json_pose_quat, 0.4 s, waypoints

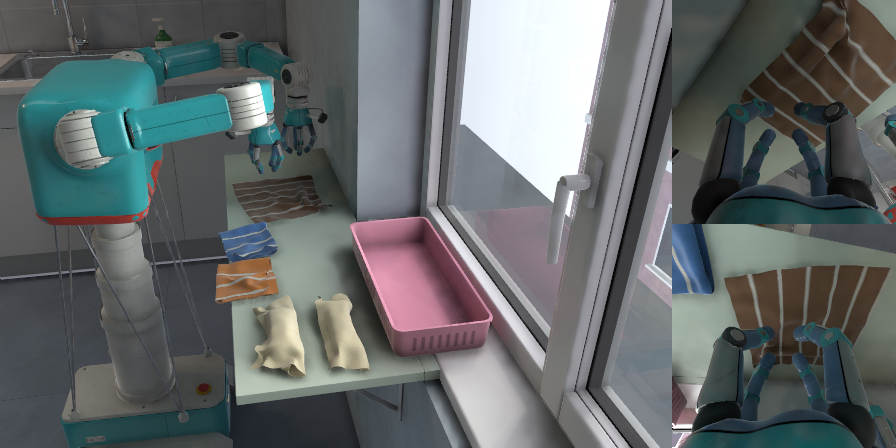R 409 69 127, 1 6 -100, 58 81 6, 33, tips 0 -23 123, 23 0 123, 0 23 123, -23 0 123. L 506 183 127, -2 -4 -100, 6 -100 4, 34, tips 0 24 123, 23 0 123, 0 -23 123, -23 0 123. Base. Camera 376 -1494 768, 12 88 -47, 99 -15 -1
{"right": {"position": [0.409, 0.069, 0.127], "rotation": [0.003, -0.303, -0.952, -0.030], "gripper": 0.033, "thumb": [0.000, -0.023, 0.123], "index": [0.023, 0.000, 0.123], "middle": [0.000, 0.023, 0.123], "ring": [-0.023, 0.000, 0.123]}, "left": {"position": [0.506, 0.183, 0.127], "rotation": [0.019, 0.999, 0.032, -0.012], "gripper": 0.034, "thumb": [0.000, 0.024, 0.123], "index": [0.023, 0.000, 0.123], "middle": [0.000, -0.023, 0.123], "ring": [-0.023, 0.000, 0.123]}, "base": [0.000, 0.000, 0.000]}

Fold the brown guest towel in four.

{"right": {"position": [0.390, 0.088, 0.114], "rotation": [0.001, -0.308, -0.951, -0.019], "gripper": 0.034, "thumb": [0.000, -0.023, 0.124], "index": [0.024, 0.000, 0.123], "middle": [0.000, 0.024, 0.123], "ring": [-0.024, 0.000, 0.123]}, "left": {"position": [0.511, 0.174, 0.113], "rotation": [0.015, 0.995, -0.101, -0.008], "index": [0.024, 0.000, 0.123], "middle": [0.000, -0.024, 0.123]}}
